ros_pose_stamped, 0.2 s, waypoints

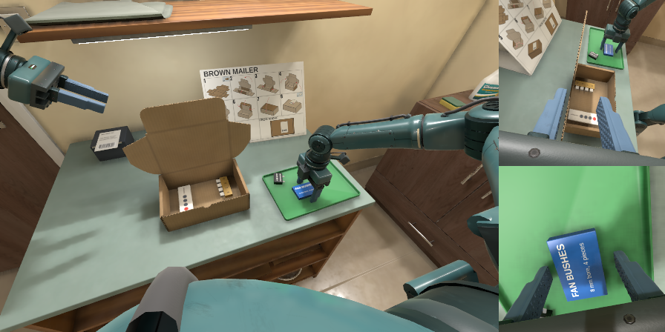R 461 -342 19, 1 1 -100, -100 -3 -1, 74. L 607 154 343, 0 -82 -57, -100 0 0, 37. Base. Head -18 45. Camera 107 -25 564, 67 -22 -71, -31 -95 0
right_pose: {position: {x: 0.4614, y: -0.3419, z: 0.0192}, orientation: {x: -0.719, y: 0.695, z: 0.000, w: 0.008}}
right_gripper: {position: 0.0740}
left_pose: {position: {x: 0.6070, y: 0.1543, z: 0.3426}, orientation: {x: 0.625, y: -0.628, z: 0.328, w: 0.327}}
left_gripper: {position: 0.0370}
base: {forward: 0.0000, left: 0.0000, turn_left: 0.000}
head: {pan: -0.316, tilt: 0.785}

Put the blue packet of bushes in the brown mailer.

right_pose: {position: {x: 0.4614, y: -0.3419, z: 0.0172}, orientation: {x: -0.718, y: 0.696, z: -0.001, w: 0.008}}
right_gripper: {position: 0.0318}
left_pose: {position: {x: 0.6074, y: 0.1549, z: 0.3422}, orientation: {x: 0.629, y: -0.625, z: 0.327, w: 0.326}}
base: {forward: 0.0002, left: -0.0007, turn_left: 0.000}
head: {pan: -0.313, tilt: 0.785}
